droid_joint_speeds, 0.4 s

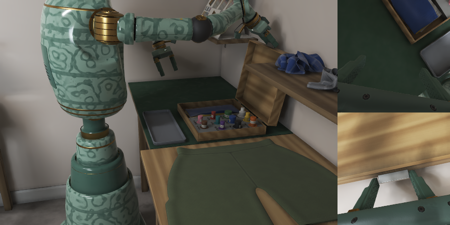R joints 90 18 -70 52 67 -80 -113, 758 -214 354, 70 -12 -71, 17 99 0, 63. L joints 64 53 -74 122 88 -80 34, 425 148 175, 24 -34 -91, -83 -55 -1, 110. Torso joints 386. Base. Camera -202 -1395 630, 35 86 -38, 93 -38 -1

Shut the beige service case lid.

[-0.01, 0.05, 0.01, 0.11, 0.01, -0.06, 0.06, 0.48, 0.00, 0.00, 0.00, 0.00, 0.00, 0.00, 0.01, 0.00, 0.000, 0.000, 0.000, 0.000]
